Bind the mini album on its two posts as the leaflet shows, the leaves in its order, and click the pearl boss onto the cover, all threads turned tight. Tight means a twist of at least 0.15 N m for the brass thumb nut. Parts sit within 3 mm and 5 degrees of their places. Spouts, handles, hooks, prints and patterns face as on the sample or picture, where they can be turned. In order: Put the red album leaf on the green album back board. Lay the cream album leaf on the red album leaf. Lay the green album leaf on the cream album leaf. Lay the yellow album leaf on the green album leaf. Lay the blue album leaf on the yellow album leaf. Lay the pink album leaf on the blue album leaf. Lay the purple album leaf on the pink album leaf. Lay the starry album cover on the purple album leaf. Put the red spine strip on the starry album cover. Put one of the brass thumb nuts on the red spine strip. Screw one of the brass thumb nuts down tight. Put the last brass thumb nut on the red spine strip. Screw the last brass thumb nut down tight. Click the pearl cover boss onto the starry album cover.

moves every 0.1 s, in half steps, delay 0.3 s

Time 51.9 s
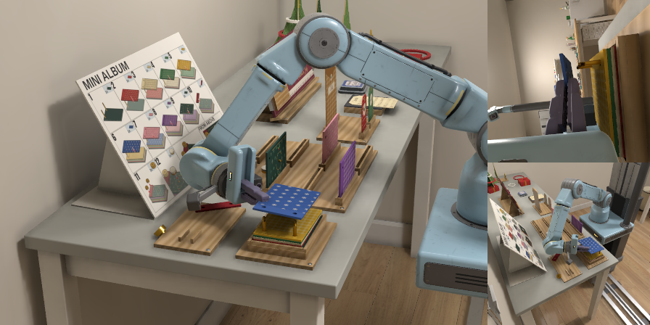C522 R506655576555503416491600498002e533594629

R502510499
hold
hold
hold
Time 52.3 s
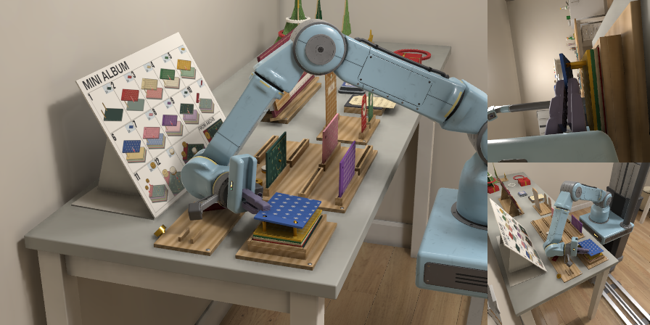C522 R506658576555503416491600497002e532597629

R500506500
R500512500501500502500
R500512500504500502500
R500506500
hold
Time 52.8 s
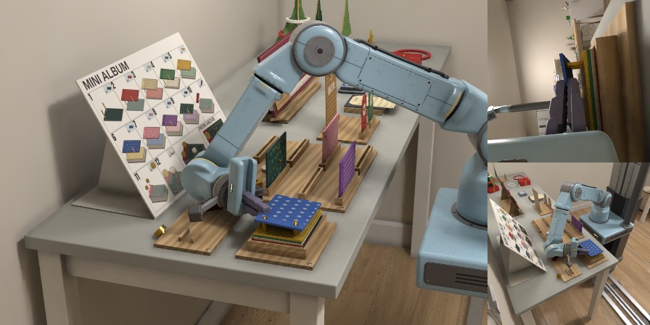C522 R506660576555504416490599498002e531597628

hold
hold
R500500500500500500528
hold
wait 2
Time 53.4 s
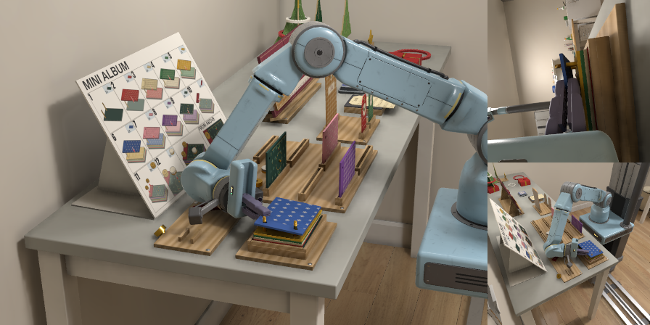C522 R506660576555505417490599499003e532597628

hold
hold
R494498506502500503500
R486498516503500508500
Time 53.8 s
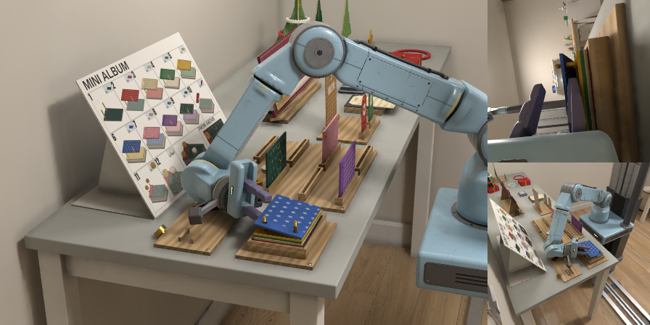C522 R506660576555505417489599499034e531597628

R481486522504500514500
R484464522507500519500
R494438523511500524500
R506424527511500528500
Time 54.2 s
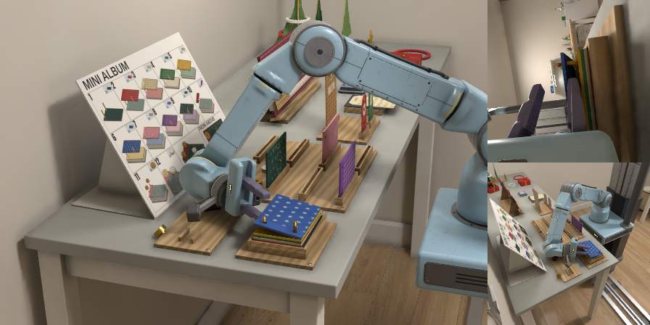C522 R503659579554510417484599501034e532596629

R515426538513500532500
R525440553514500534500
R530454564513500532500
R531460570513500532500
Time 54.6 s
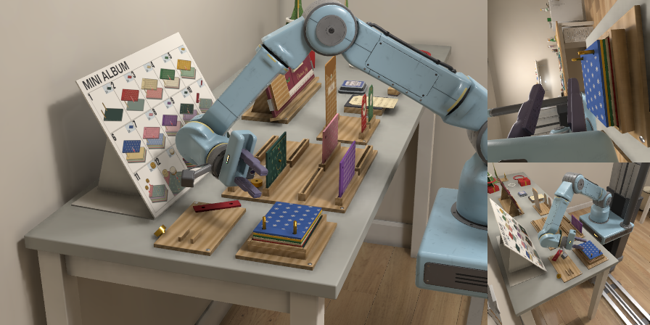C522 R504644585550529418463592510034e542580630

R533464574514500534500
R534470578514500534500
R533480584513498532500
R534490590513498532500
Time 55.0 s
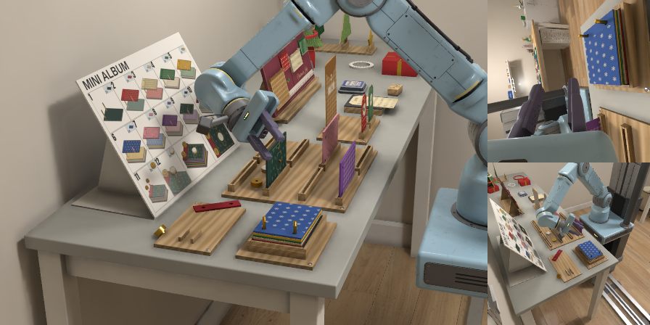C522 R511635601540549422442579520034e558564634

R535498594513500532500
R536502596514500534500
R534504597513500532500
R534506597515500531500
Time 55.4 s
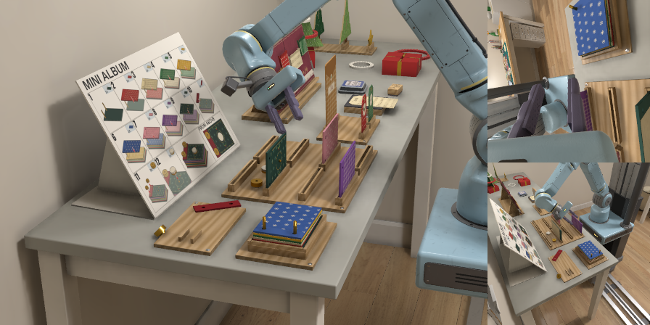C522 R519632620526565428424559526034e571555639

R532506598515500531500
R532504598513500532500
R532508598513500532500
R534512597513500532500
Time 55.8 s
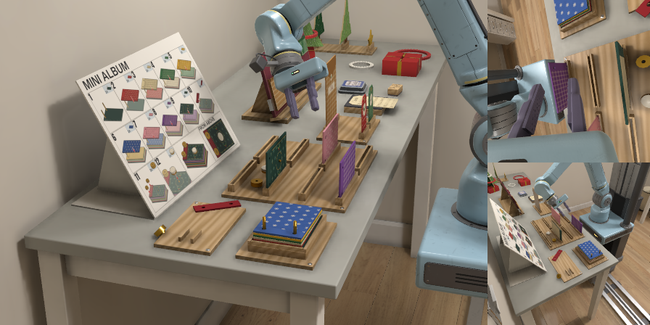C522 R526633639511575435413539531034e583549643

R530524588513500527500
R526538574511500524500
R520544554509500518500
R513536532507500510500
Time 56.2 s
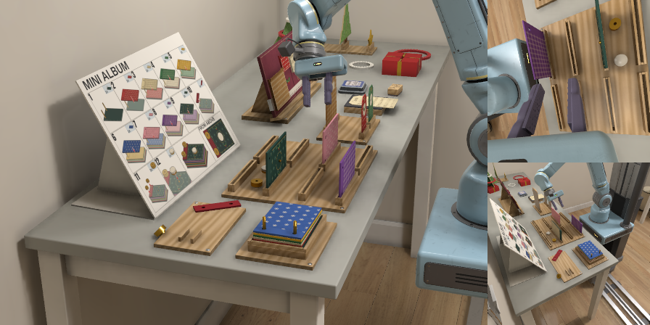C522 R533635660491582443407514534034e590548648

R505524516503500505500
R502510506
hold
hold
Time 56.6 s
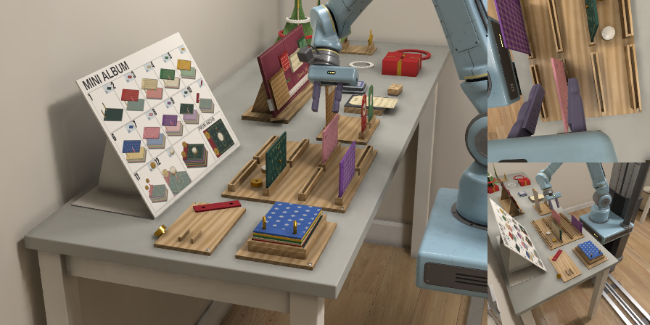C522 R537644671482583448406501534034e589549652

R500500500
R502502499
R506506494
R510514486
R514526481500502500500
